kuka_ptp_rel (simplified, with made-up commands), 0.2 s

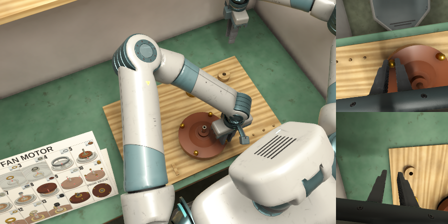R joints 98 44 -102 84 -84 84 -38, 680 -330 177, 0 0 -100, -98 22 0, 27. L joints 107 -13 -116 120 90 -56 -52, 325 -125 86, 0 0 -100, 0 100 0, 16. Torso joints 760. Base. Camera 21 214 1128, 42 -16 -89, -41 -91 -3

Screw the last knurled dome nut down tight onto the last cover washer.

L: PTP_REL {A1 -0.24, A2 0.01, A3 0.13, A4 0.00, A5 -0.26, A6 -0.37, A7 -23.37}
L: GRIP(0.0)
